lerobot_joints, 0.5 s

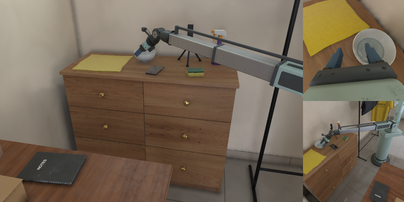R joints 77 95 279 279 2 -45 164, 326 -1189 189, 20 -74 -64, -90 -39 17, 69. Camera 1100 229 663, -46 -76 -46, -85 52 -2
{"j1.pos": 77.2, "j2.pos": 94.8, "j3.pos": 278.7, "j4.pos": 278.7, "j5.pos": 2.5, "j6.pos": -44.8, "j7.pos": 163.8, "grip.pos": 73}

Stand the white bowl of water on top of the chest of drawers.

{"j1.pos": 77.4, "j2.pos": 99.6, "j3.pos": 254.5, "j4.pos": 254.4, "j5.pos": 2.4, "j6.pos": -49.6, "j7.pos": 163.9, "grip.pos": 100}
